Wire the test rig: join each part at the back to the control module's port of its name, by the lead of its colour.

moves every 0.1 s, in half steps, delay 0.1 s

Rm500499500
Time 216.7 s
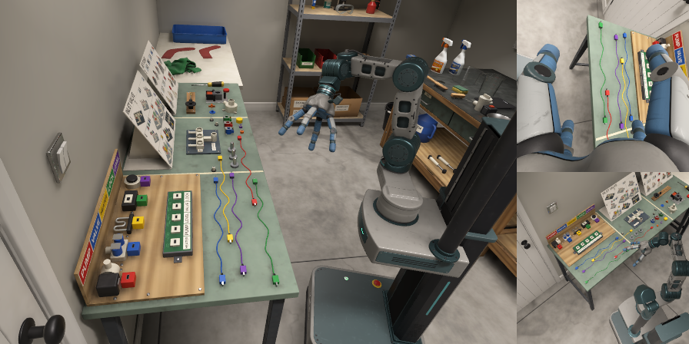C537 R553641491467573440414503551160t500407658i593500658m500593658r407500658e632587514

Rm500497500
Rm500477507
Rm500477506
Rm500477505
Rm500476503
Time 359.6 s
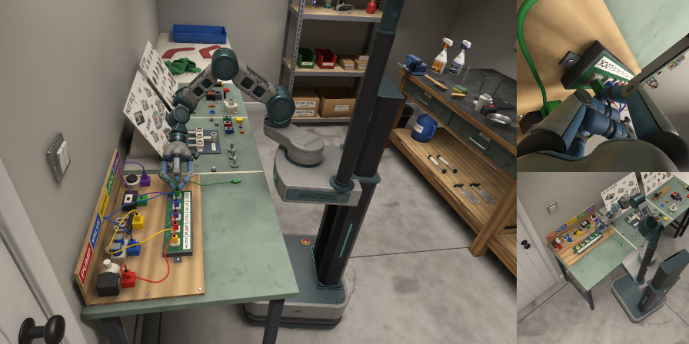C537 R443689477509562422512421439000t500521628i508500655m500481596r490500656e478602548

R498524493i486500494r517500490
hold
R497516497
R496508499
R496506499
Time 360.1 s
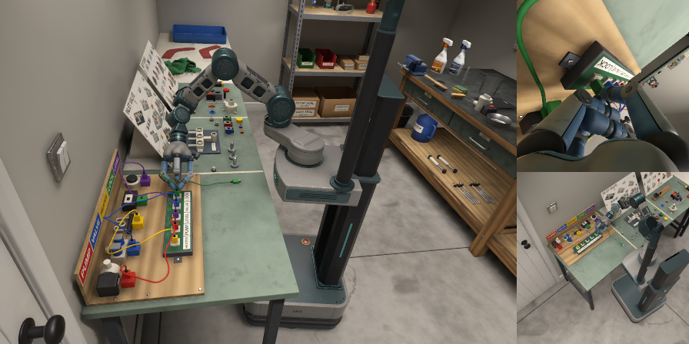C537 R443689477509562422511421439000t500521628i507500656m500481596r489500656e478602548

hold
Ri496500497r509500497
Ri494500495r514500495
hold
Ri509500500r491500500
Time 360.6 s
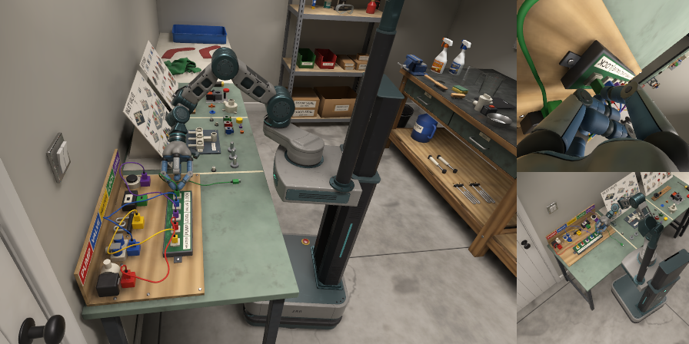C537 R443689477509562422511422439000t500521628i509500657m500481596r491500657e478602548

Ri509500500r491500500
Ri509500500
Ri509500499r491500499
Ri510500500r491500499
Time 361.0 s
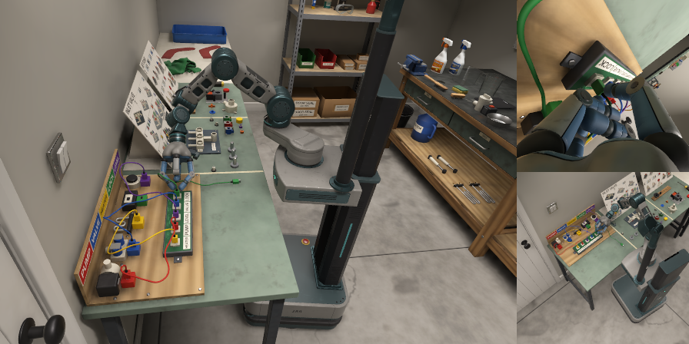C537 R443690477509562422510422438000t500521628i517500656m500481596r487500656e478602548

Ri507500501r491500499
Rr488500501
Rr493500502
Ri501500501
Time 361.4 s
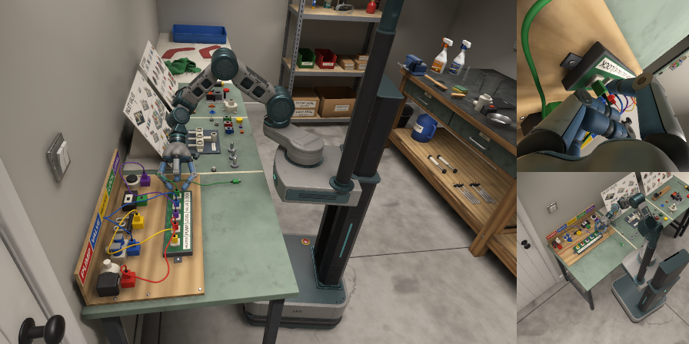C537 R443690477509563423510422438000t500521628i525500656m500481596r475500655e478602548

Rr500500502
hold
hold
hold
R500500500502506499500
